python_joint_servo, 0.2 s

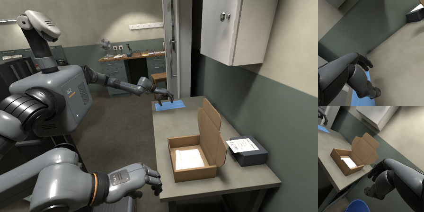R joints -40 53 40 138 84 -51 -15, 419 -398 189, 32 13 -94, 87 36 34, 28, tips 16 25 124, 26 69 125, 6 69 124, -15 70 121. L joints 5 67 -25 122 19 -52 58, 567 303 96, 23 0 -97, -97 -2 -23, 65, tips 17 -6 123, 27 -87 125, 6 -88 125, -13 -40 67. Torso joints 619. Base. Camera 469 -660 589, 4 88 -47, 99 -9 -8
right.servo_j([-0.702, 0.921, 0.693, 2.410, 1.461, -0.881, -0.258])
right.gripper.move(0.028)
right.move_thumb(0.016, 0.025, 0.124)
right.move_index(0.026, 0.069, 0.125)
right.move_middle(0.006, 0.069, 0.124)
right.move_ring(-0.015, 0.070, 0.121)
left.servo_j([0.079, 1.165, -0.442, 2.129, 0.334, -0.909, 1.005])
left.gripper.move(0.065)
left.move_thumb(0.017, -0.006, 0.123)
left.move_index(0.027, -0.087, 0.125)
left.move_middle(0.006, -0.088, 0.125)
left.move_ring(-0.013, -0.040, 0.067)
torso.move(0.619)
base.move(0.000, 0.000, 0.000)

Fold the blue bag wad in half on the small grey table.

right.servo_j([-0.703, 0.920, 0.693, 2.411, 1.460, -0.881, -0.258])
right.move_thumb(0.016, 0.024, 0.124)
right.move_index(0.025, 0.069, 0.125)
left.servo_j([-0.168, 1.222, -0.296, 2.162, 0.261, -0.765, 1.041])
left.move_index(0.028, -0.088, 0.125)
left.move_ring(-0.013, -0.040, 0.066)
